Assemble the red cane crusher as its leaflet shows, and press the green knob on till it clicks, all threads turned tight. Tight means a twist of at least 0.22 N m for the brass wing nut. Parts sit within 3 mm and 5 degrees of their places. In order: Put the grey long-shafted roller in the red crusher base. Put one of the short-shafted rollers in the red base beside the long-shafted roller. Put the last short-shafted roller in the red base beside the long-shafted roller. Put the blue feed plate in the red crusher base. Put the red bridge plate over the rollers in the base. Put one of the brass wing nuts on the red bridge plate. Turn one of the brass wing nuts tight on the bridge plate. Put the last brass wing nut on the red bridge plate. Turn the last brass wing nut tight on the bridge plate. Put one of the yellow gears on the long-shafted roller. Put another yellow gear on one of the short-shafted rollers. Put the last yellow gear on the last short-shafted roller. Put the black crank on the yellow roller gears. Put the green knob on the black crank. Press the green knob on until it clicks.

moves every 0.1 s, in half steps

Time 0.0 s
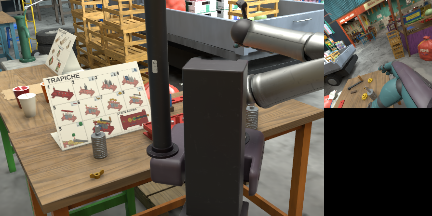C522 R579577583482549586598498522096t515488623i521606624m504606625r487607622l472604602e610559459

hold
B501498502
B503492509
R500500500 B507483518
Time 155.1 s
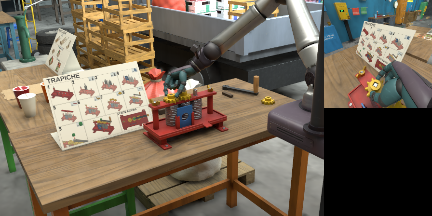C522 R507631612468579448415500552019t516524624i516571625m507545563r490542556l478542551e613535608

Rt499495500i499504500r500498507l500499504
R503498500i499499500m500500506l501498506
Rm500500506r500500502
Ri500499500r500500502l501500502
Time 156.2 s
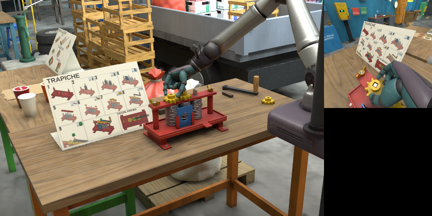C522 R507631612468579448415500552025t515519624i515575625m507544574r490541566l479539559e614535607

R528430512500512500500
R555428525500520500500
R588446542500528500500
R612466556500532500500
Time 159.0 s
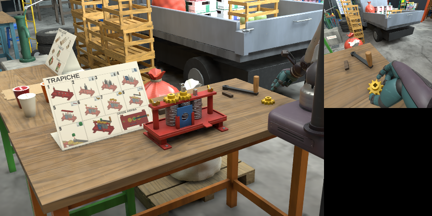C522 R629654683440579517528500596026t515518624i515575625m507544574r490541566l479539559e665539605

R526540524e484526538
R510522510
R503506503
R501500499499502499500
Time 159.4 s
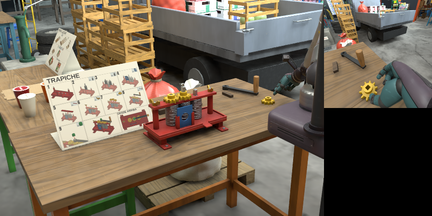C522 R633660687442579521534500594026t515518624i515575625m507544574r490541566l479539559e664542610

hold
hold
hold
R487512501501500501500
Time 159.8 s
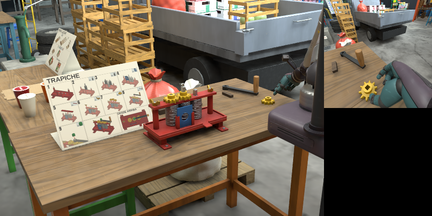C522 R633660687443579521535500594026t515518624i515575625m507544574r490541566l479539559e663542610

R476524507
R467536509
R467538512
R472536511
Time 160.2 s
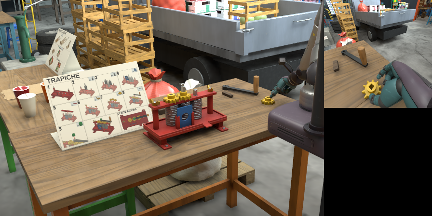C522 R629665688442579521535500594026t515518624i515575625m507544574r490541566l479539559e660546615

R474532508
R484520504
R492510500
hold
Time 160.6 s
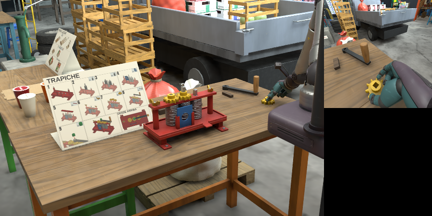C522 R626669689442579521535500594026t515518624i515575625m507544574r490541566l479539559e657549619

Rt500505500i500495500
hold
Rt500505500i500495500
Rt500504500i500495500
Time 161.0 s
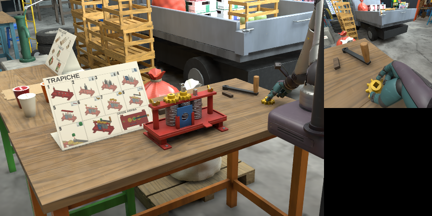C522 R625669689442579521535500594019t515523624i515571625m507544574r490541566l479539559e657549619

Rt500504500i500495500
Rt500504500i500495500
Rt500504500i500500499
Rt500506499i501492498
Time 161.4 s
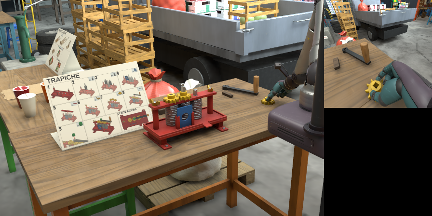C522 R625669689442579521535500594015t515526625i515568626m507544574r490541566l479539559e657549619

Rt501521494i503477493m500500497r500500498l500500498
Rt503534486i506465485r500500497
Rt504538482i507462481m500500497r500500497l501500497
Rt505539482i508462481m500500497r500500497
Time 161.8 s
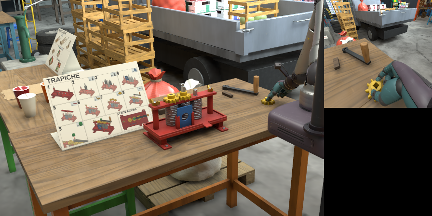C522 R625669689442579521535500594011t515528624i515565625m507544571r490540563l479539557e657549619

Rm500500497r500500497l501500498
Rm500500497r500500497l500500498
Rm500500497r500500497l500500498
hold
Rm500500497r500501498l500501498
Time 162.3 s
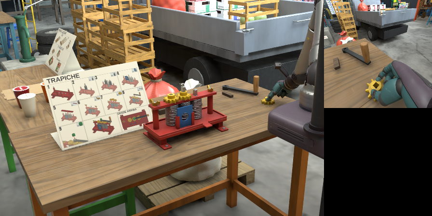C522 R625669689442579521535500594011t515528624i515566625m507544566r490540558l479540553e657549619

hold
Rm500500497r500501498l500501498
R499498499
hold
Rm500501499r499501499l500501499
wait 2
R497476497e506484486
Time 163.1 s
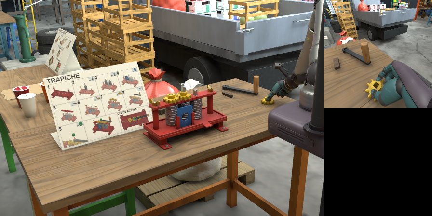C522 R625669689442579521535500594011t515528624i515566625m507545563r490542556l478542551e656549619

R493454493e503468472
R476430481
R457416467500498500500
R433412451
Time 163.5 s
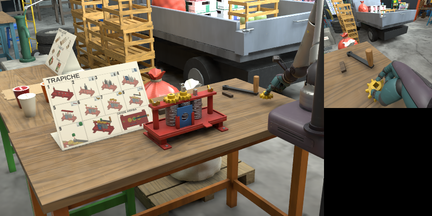C522 R621659687442579521535500594011t515528624i515566625m507545563r490542556l478542551e655542614

R416412439
R406416432500498500500e396422430
R401420429e382426422
R398424426e376434412
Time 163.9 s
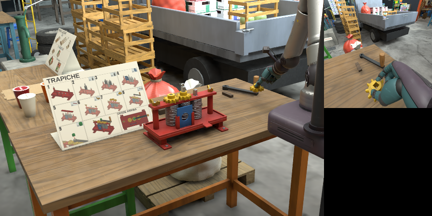C522 R606645676442579521534500594011t515528624i515566625m507545563r490542556l478542551e639529603

R399428428500498500500e386444402
R408436433e408456405
R419444442e425466411
R427452448e426476415
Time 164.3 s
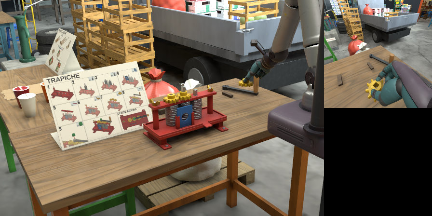C522 R591635666442579520533500594011t515528624i515566625m507545563r490542556l478542551e623521587

R433458451e425482414
R434460452e425488411
R434462452500498500500e432492410
R434460452e439496408
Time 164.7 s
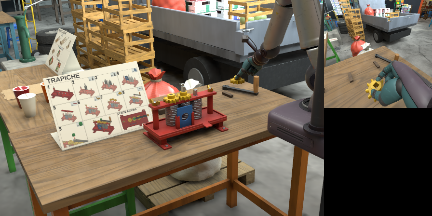C522 R580629659442579520533500594011t515528624i515566625m507545563r490542556l478542551e611518573

R433462451e446502407
R433464451e452504407
R429464449e459508406
R423462444501498501500e463510402
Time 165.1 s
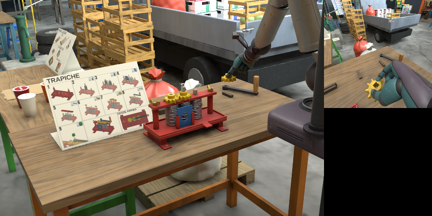C522 R569624651442579520533500595011t515528624i515566625m507545563r490542556l478542551e602518558

R416460439e469512399
R405460431e472516393
R397460425500498500500e478522394
R388466419e482526401
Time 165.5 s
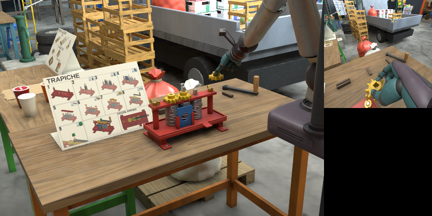C522 R553618640442579520532500595011t515529624i515566625m507545563r490542556l478542551e597521542

R387474418500498500500
R392492423
R404510432e470530451
R429532449e460532467
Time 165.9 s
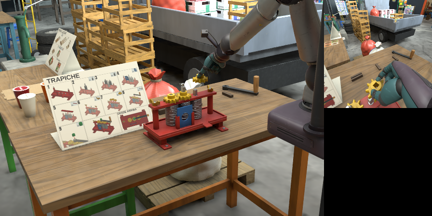C522 R537616629442579519531500595011t515528624i515566625m507545563r490542556l478542551e593526529

R457542467499498501500e455534479
R482536484e463528488
Re480516494
hold
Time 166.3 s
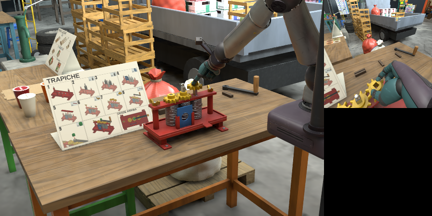C522 R531622625441579519531500595011t515528624i515566625m507545563r490542556l478542551e587530526

R501500499
hold
R501498499
R503498500
R506500503501500499500
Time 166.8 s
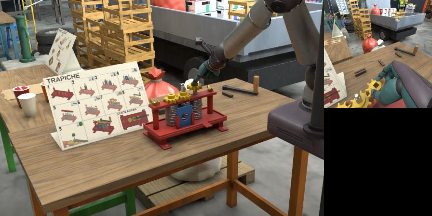C522 R531623625441579518530500595011t515528624i515566625m507545563r490542556l478542551e587530526

R506504503
R506508503
R504510501501500499500
R504512501
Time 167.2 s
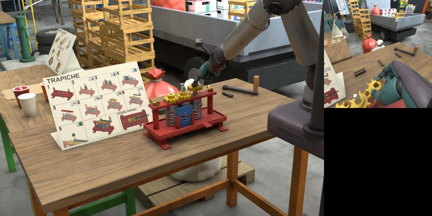C522 R531624625442579519530500595011t515528624i515566625m507545563r490542556l478542551e585532525

R503512500
R503512500
R503512500
R503512500
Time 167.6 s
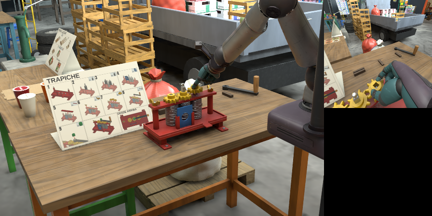C522 R531626625442579519530499595011t515528624i515566625m507545563r490542556l478542551e583534525

R503512500
R503512500
R503510500
R503510500
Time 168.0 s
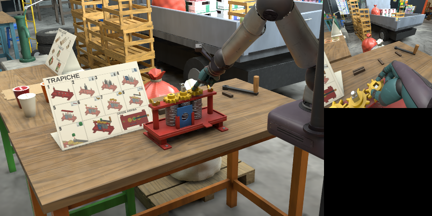C522 R531629626442579519530499595011t515528624i515566625m507545563r490542556l478542551e581535524

R503512500
R503512500
R503510500
hold
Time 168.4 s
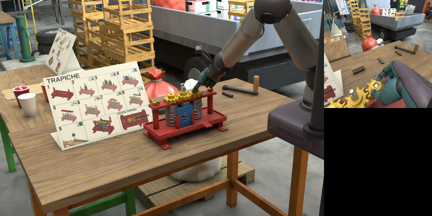C522 R531631626442579519530499595011t516528624i515566625m507545563r490542556l478542551e579537524

R503498500
hold
hold
Rt503538481r500501500
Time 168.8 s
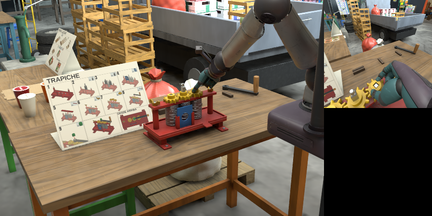C522 R532631625442579519530499595011t516528624i515566625m507545563r490542556l478542551e579537524

hold
hold
Rt502524491i504475491
Rt501504499i501496499
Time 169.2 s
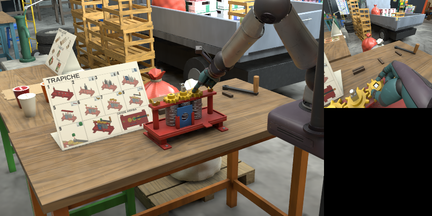C522 R531631626442579519530499595012t515528624i515566625m507545563r490543556l478542551e579537524

R501498499t500499500i500502500
Rt500497500i500504500
Rt500492500i500507500m500499502r500499501l500499501
Rt500491500i500509500m500499506r500500503
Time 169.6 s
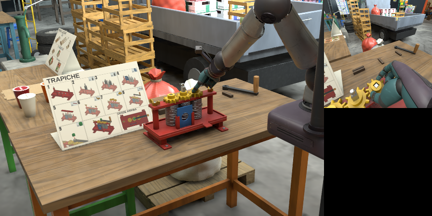C522 R531631625442579519530499595021t515522624i515572625m507544564r490542557l478541551e579537524

Rt500494500i500504500m500498507r500499504l501498505
Rt500499500m499499507r500497504l501499504
Rm499500505r500498506l501498504
Rm500501504l501499503
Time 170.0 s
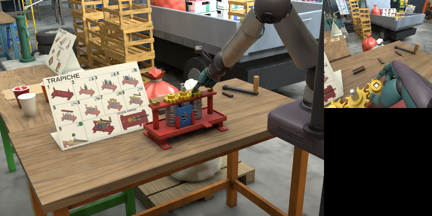C522 R531631625442579519530499595025t515519624i515575625m506543572r490540563l479539556e579537524

hold
Rr500500502l500500502
hold
Rl500500501
hold
hold
R504498501
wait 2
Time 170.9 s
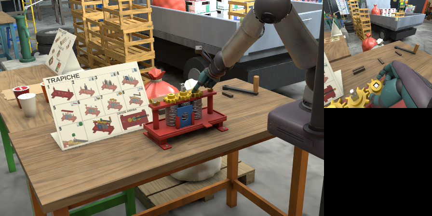C522 R531630625442579519530499595025t515519624i515575625m507544574r490540566l478539559e579537524

R504500501
hold
Rl500500501
hold
R503498500
R503490500
R503482500
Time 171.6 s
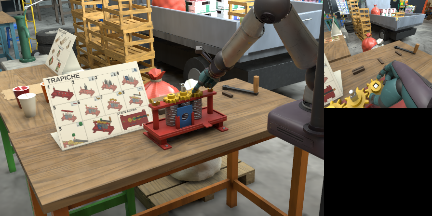C522 R532630626442579519530499595025t515519624i515575625m507544574r490540566l478539560e579537524

R503480500
hold
hold
hold
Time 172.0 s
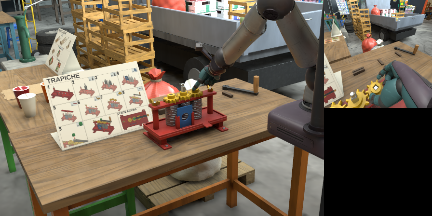C522 R532628626442579519530499595025t515519624i515575625m507544574r490540566l478539560e581535525

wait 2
Rt500495501i501507501m499500508
Rt500484502i504517502m498507528
Rt500475500i505524500m498531545
Rt500476498i506522498m500554540
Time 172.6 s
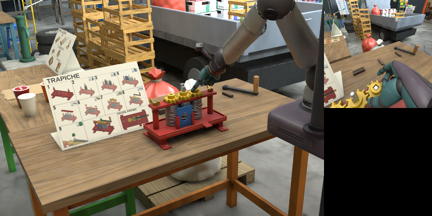C522 R532628626442579519530499595053t515503626i518592627m504552605r490540566l478539560e581535525

Rt500484497i506514497m501552520
Rm502532504
Rm501513499
Rm501505500
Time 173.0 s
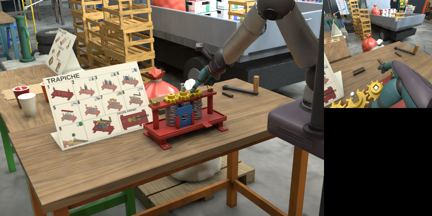C522 R532628626442579519530499595096t515488623i524606624m506603625r490540566l478539560e581535525

hold
hold
R501480499
R501458499
R501428499e576440530
